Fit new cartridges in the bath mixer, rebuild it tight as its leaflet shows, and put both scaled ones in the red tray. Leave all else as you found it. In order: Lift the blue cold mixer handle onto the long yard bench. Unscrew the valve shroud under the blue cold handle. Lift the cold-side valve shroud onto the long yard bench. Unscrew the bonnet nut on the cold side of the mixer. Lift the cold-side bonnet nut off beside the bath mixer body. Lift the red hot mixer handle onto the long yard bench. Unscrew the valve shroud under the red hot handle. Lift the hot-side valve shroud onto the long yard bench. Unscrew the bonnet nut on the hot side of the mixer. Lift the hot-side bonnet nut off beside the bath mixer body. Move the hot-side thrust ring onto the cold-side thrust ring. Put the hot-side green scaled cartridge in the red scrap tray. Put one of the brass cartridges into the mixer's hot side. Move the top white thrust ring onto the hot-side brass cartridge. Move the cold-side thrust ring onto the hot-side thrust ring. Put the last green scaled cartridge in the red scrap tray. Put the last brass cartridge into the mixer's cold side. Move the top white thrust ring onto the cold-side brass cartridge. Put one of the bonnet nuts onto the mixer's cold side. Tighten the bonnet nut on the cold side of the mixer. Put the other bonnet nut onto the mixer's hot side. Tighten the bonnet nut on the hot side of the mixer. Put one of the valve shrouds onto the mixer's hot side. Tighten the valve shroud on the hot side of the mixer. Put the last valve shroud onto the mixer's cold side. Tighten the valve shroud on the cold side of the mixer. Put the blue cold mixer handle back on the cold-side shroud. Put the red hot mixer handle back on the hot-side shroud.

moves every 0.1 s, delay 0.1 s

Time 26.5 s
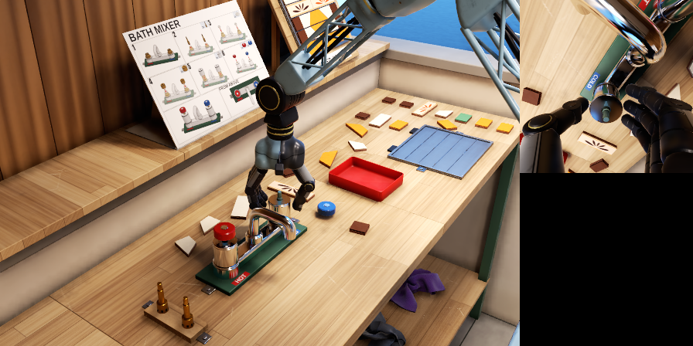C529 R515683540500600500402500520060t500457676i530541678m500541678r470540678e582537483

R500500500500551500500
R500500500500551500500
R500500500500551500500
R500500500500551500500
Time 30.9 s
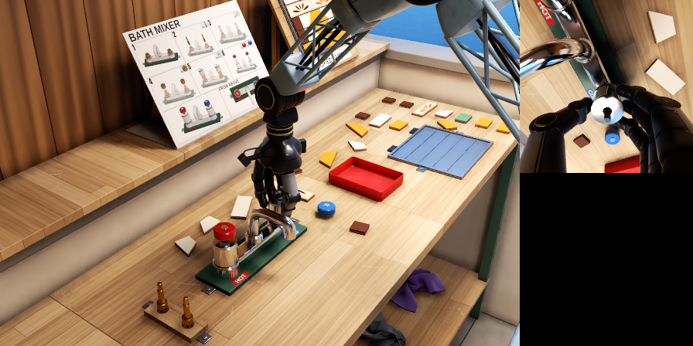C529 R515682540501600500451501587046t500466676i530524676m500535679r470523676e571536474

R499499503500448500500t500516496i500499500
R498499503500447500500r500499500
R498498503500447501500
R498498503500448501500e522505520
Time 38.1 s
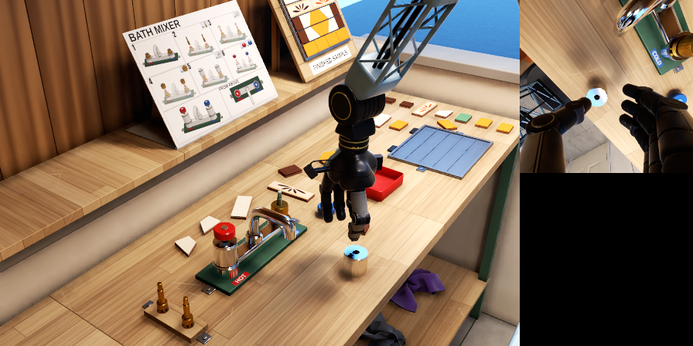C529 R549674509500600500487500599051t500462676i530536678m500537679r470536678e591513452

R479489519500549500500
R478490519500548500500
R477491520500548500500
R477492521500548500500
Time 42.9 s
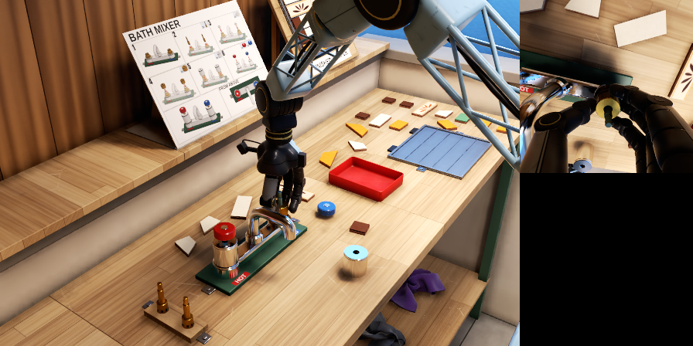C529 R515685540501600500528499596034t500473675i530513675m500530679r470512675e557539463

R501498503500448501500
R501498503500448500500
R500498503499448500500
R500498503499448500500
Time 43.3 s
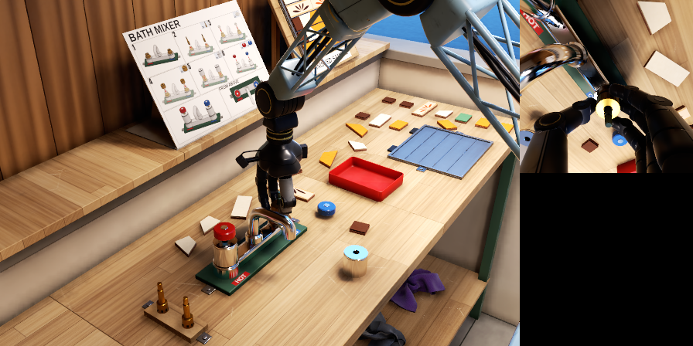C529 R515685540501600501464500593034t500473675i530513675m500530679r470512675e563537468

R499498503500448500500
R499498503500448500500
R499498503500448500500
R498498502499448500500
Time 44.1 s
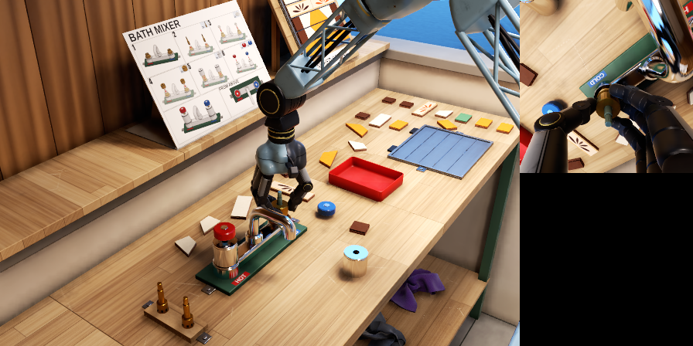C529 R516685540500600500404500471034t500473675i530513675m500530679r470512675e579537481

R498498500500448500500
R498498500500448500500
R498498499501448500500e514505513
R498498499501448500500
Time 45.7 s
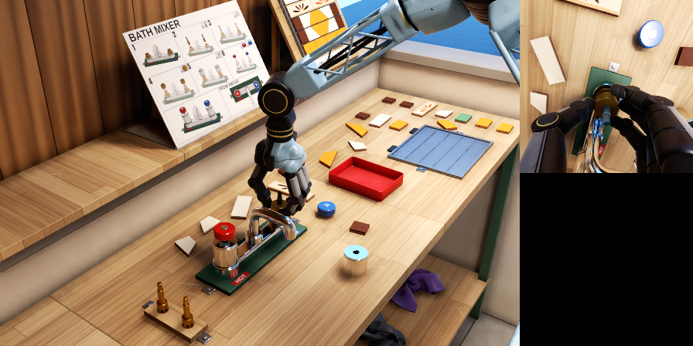C529 R515684540500600500591500459040t500469676i530514675m500532679r470514675e605551505

Rt500490500i500518503m500507499r500518503
Rt500492500i500516502m500504499r500516502
R500500500500505500500t500497500i500510501m500500499r500511501
R500500500500523500500t500501500
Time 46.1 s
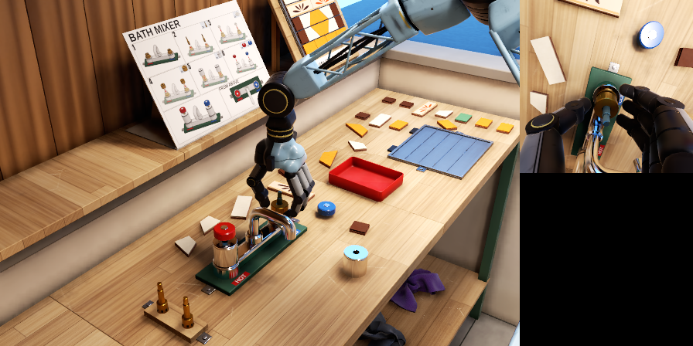C529 R515684540500600500590500457054t500461676i530533677m500539679r470533678e605551504

R500500500500539500500i500503501m500497500e490490490
R500499500500547500500
R500500500500549500500m500498500
R500499500500549500500
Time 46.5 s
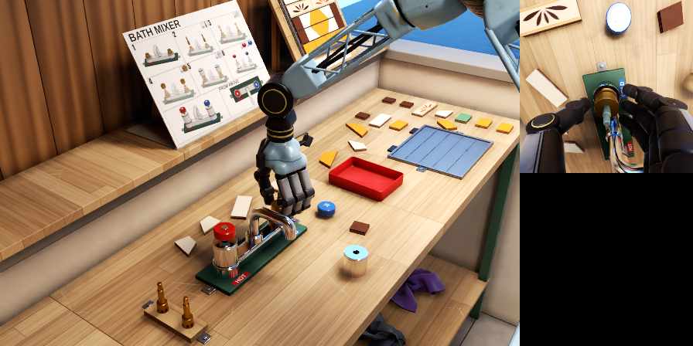C529 R515684541500600500555500417051t500462676i530535678m500536678r470535678e601548501

R500500499500549500500
R500499500500549500500
R500500500500550500500
R500500500500550500500
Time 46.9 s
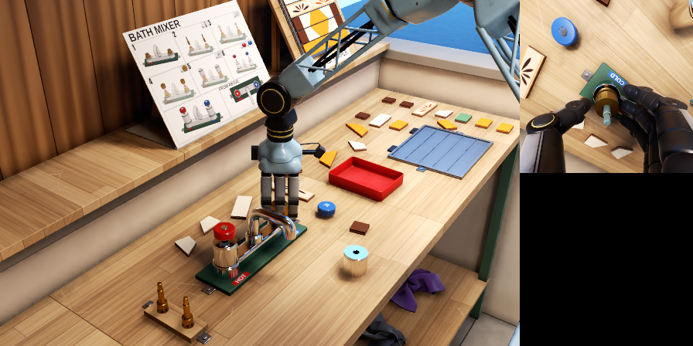C529 R515684540500600500487500401050t500462676i530536678m500536678r470535678e594543495

R500499500500551500500
R500499500500551500500
R500499500500551500500
R500500499500551500500
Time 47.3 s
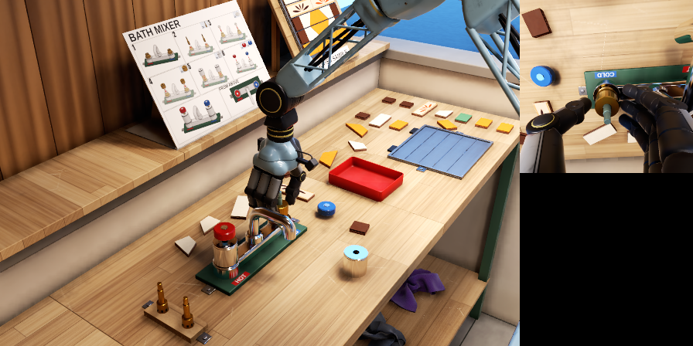C529 R515684540500600500423500436050t500462676i530536678m500536678r470535678e586539488

R500500500500551500500
R500500500500551500500
R500500500500551500500
R500500499499551500500
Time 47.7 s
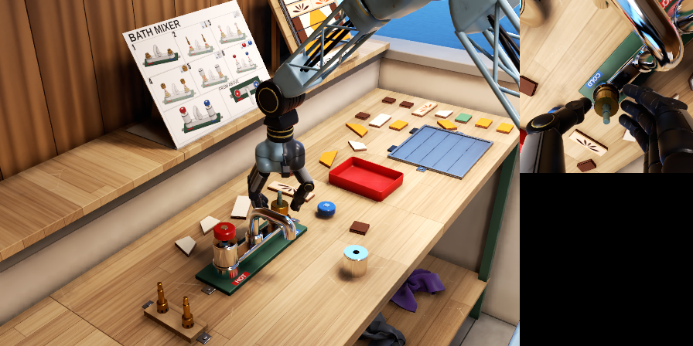C529 R515684541500600500400500505050t500462676i530536678m500536678r470535678e579537481

R500500499499551500500
R500500500500551500500
R500500500500551500500
R500500500500551500500
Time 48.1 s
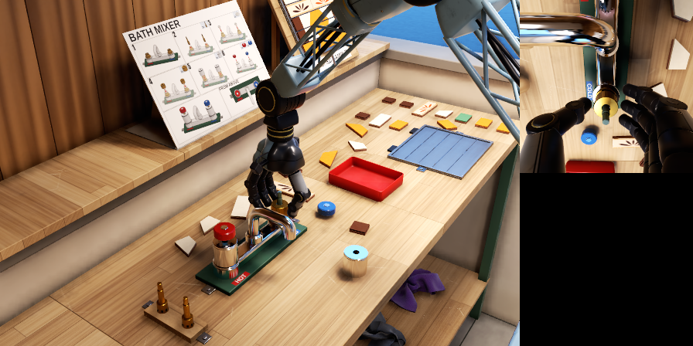C529 R515684540500600500430500572050t500462676i530536678m500536678r470535678e571537475

R500500500500551500500
R500500500500551499500
R500500499500551499500
R500500500500551500500
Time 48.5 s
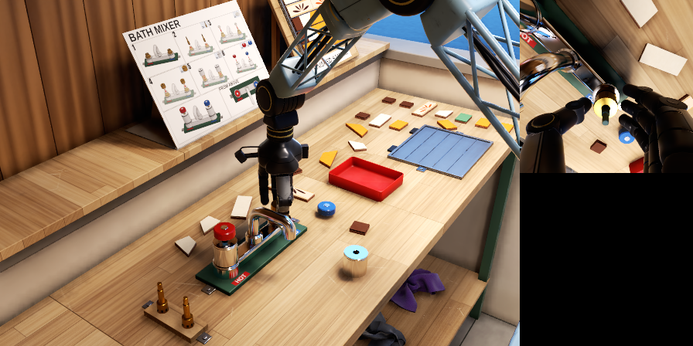C529 R515684540500600500497500600050t500462676i530536678m500536678r470535678e563538468

R500500500500551500500
R500500500500551500500
R500501500500551500500
R501500500500551500500
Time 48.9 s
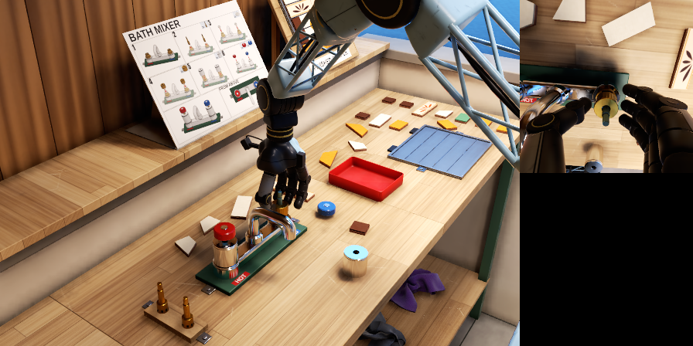C529 R515684540500600500566500575050t500462676i530536678m500536678r470535678e555540462

R500500500500551500500
R500500500500550500500
R500501499500549499500
R500500500500549499500
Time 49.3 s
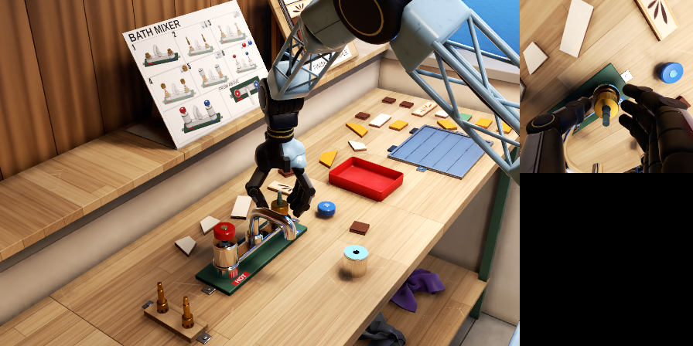C529 R515684540500600500599501511050t500462676i530536678m500536678r470535678e548543456

R499500500500549500500
R500500500500549500500
R501500500500549500500
R500501500500548500500t500504500i500496500m500496500r500497501
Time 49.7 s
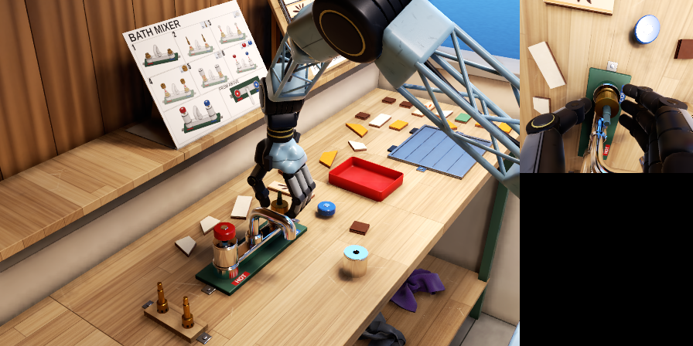C529 R515684540500600500582500443050t500462676i530536678m500536678r470535678e541547449

R499500500500548500500t500507500i500492500m500492500r500494501
R500500500500545500500t500510500i500494500m500494500r500491500
R500500500500530500500t500505500i500494500m500494500r500494500
Rt500505500i500495500m500499500r500495500
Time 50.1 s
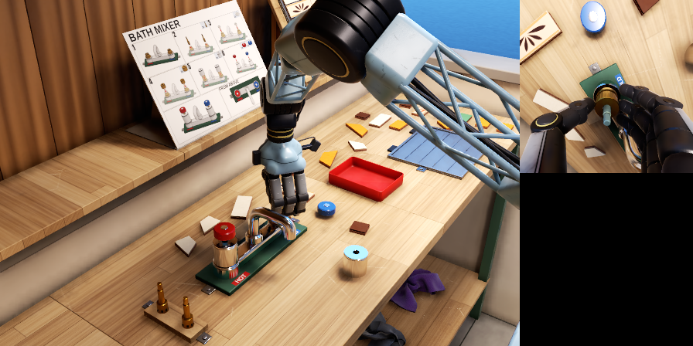C529 R515684540499600501530501405038t500469676i530529678m500530679r470528678e534552444

Rt500506498i500496499m500496499r500497499
R501500500500500500500t500514496i500494498m500492498r500494498
Rt500518493i500493497m500489496r500493497
R501500500500498500500t500515495i500495498m500490497r500495498
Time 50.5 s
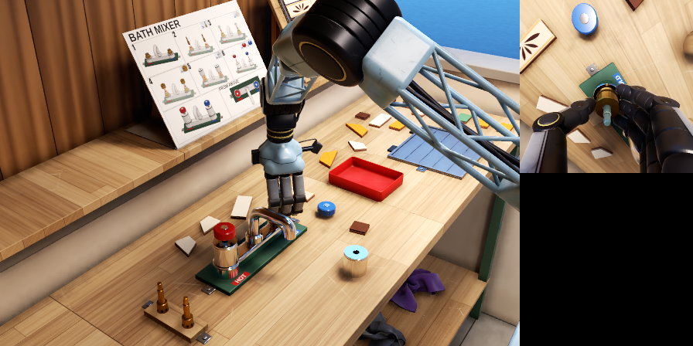C529 R515684541500600500526501403035t500471676i530523677m500530678r470523677e533553443

R501499499500482500500i500496499m500488497r500496499
R501499499500464500500t500513496i500499500r500499500
R501499499500454500500t500512497m500488498
R501499499500451500500r500501501
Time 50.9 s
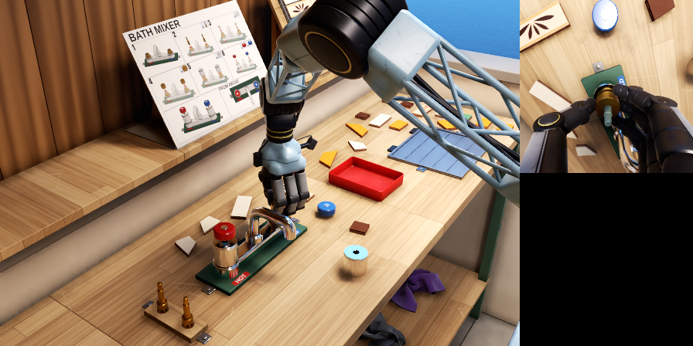C529 R514684541500600500562500422034t500472675i530519676m500530678r470519676e537550447

R502499499500450500500t500511497i500501501m500489498
R502499500501449500500t500510497r500501501
R502499500501449500500t500509498i500502501m500491498r500501501
R502499500500450500500t500508498m500492498r500502500
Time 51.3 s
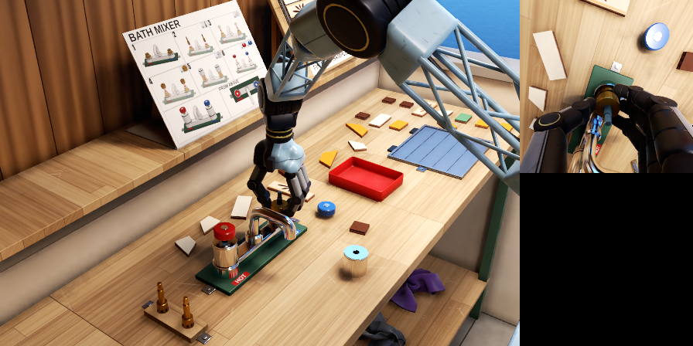C529 R514684540500600500598500482034t500472676i530520677m500530679r470520677e544545452

R502499501500450500500t500507498i500502500
R501499501500450500500t500506498r500502500
R501499501500449501500
R501499501500448501500t500507498
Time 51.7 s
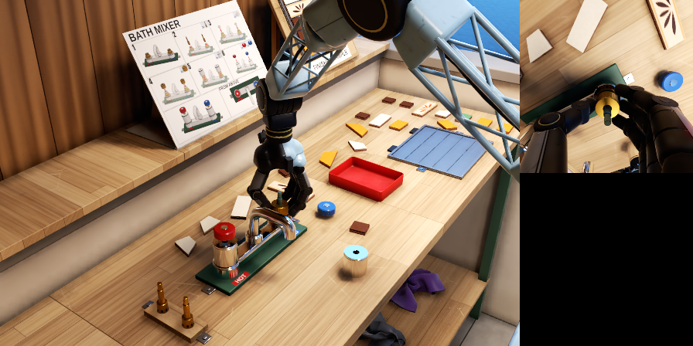C529 R514684540501600500590500543035t500472676i530522677m500530679r470522677e549542457

R501499501500447500500t500508498m500491498r500499500
R501499501501447500500t500509497i500499500
R500499502500448501500t500510497
R501499502500448501500m500491498r500499500
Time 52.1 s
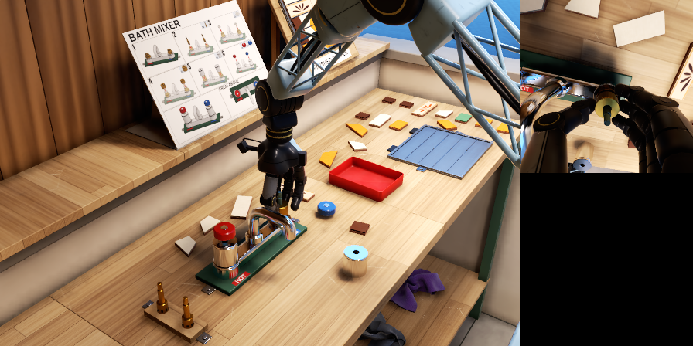C529 R515684540500600500537500593035t500471676i530522677m500530679r470521677e557539463

R500499502500447500500
R500499502501447500500
R500499502500448500500
R500498502500448500500
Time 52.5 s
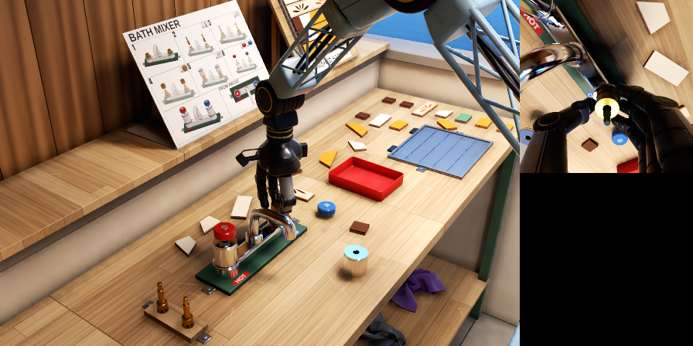C529 R515684540501600500464500593035t500471676i530521677m500529679r470521677e565537470

R499499502500447500500
R499499502500447501500t500509498m500492498r500501500
R499499501500448501500
R499499501500448500500
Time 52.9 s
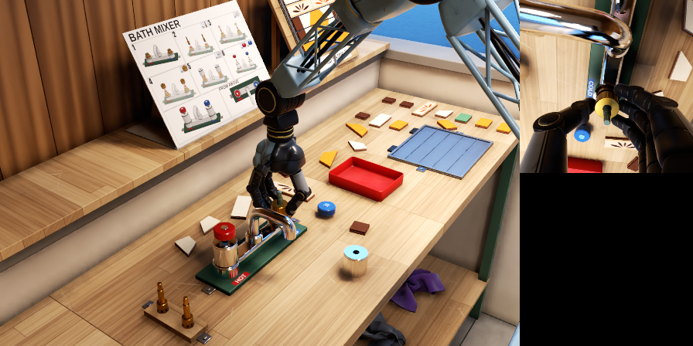C529 R515684540500600500407500536035t500471676i530521677m500529679r470521677e575537478

R499499501500447500500t500508498i500501500
R499499501500447500500
R499499501500447500500
R499499500500448500500t500507498
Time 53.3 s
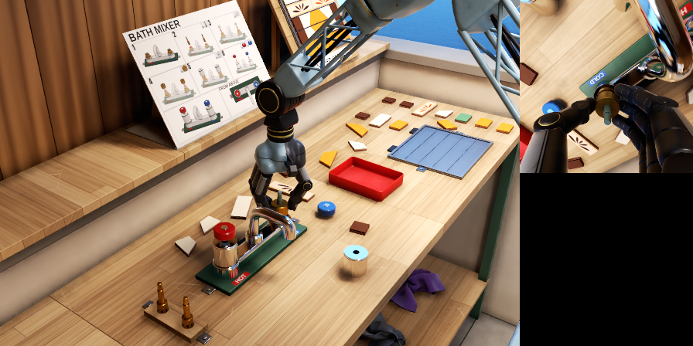C529 R515684540500600500404501471035t500471676i530522677m500530679r470522677e580538483

R499499500500448500500
R499499500500448500500
R499499500500449500500
R500499500500449500500
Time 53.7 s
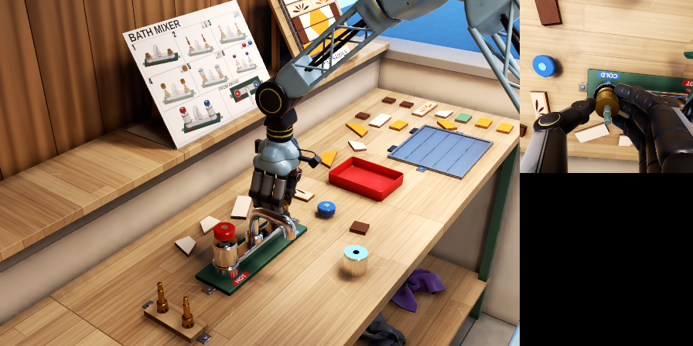C529 R515684541501600500458500409035t500471676i530522677m500530679r470522677e590541491

R500499499500450500500
R500499499500450500500
R500499500500451500500
R501499500500451500500
